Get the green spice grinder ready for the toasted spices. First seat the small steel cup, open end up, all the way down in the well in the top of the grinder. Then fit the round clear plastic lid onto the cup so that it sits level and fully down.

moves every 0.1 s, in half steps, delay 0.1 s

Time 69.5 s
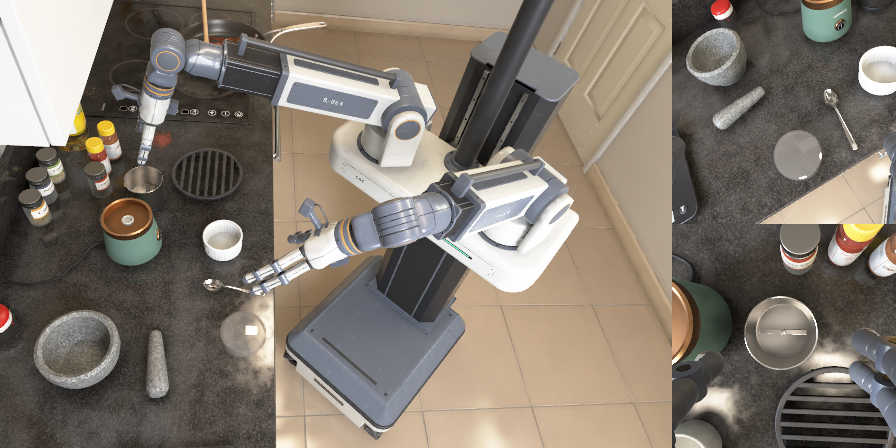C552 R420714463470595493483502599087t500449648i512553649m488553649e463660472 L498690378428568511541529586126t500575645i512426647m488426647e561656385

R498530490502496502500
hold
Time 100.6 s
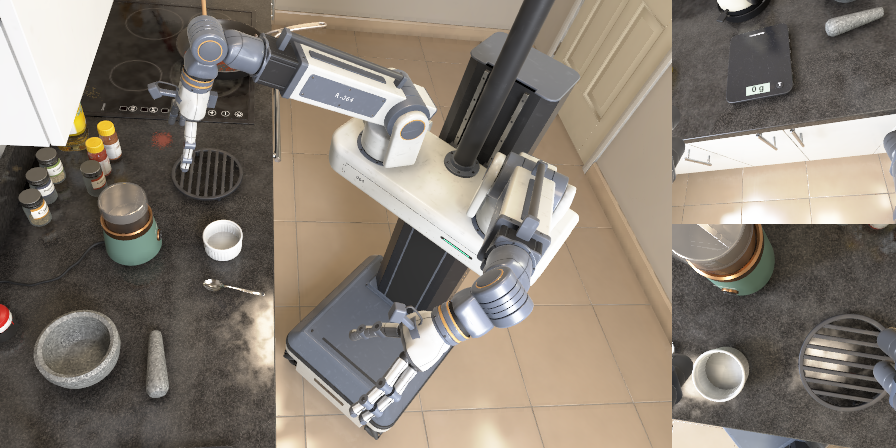C552 R444698454474596492471500596120t500431646i512568647m488568647e482649464 L535689329430568479501530596126t500575645i512426647m488426647e589656363

hold
hold
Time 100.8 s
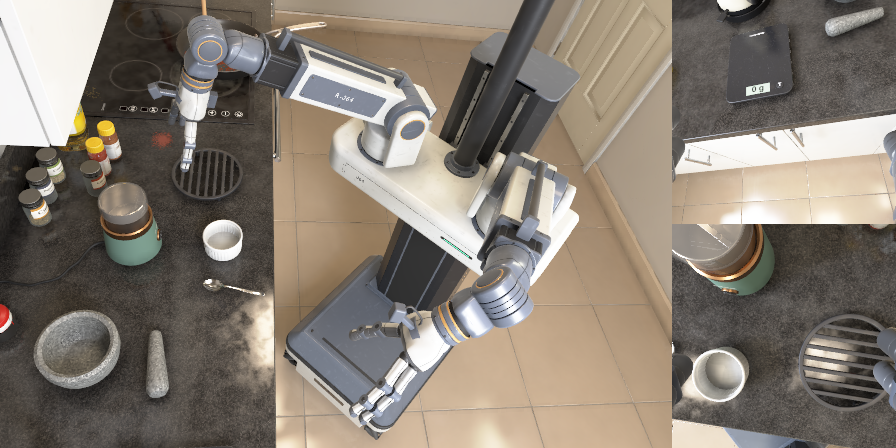C552 R444698454474596492471500596120t500431646i512568647m488568647e482649464 L535689329430568479501530596126t500575645i512426647m488426647e589656363

done
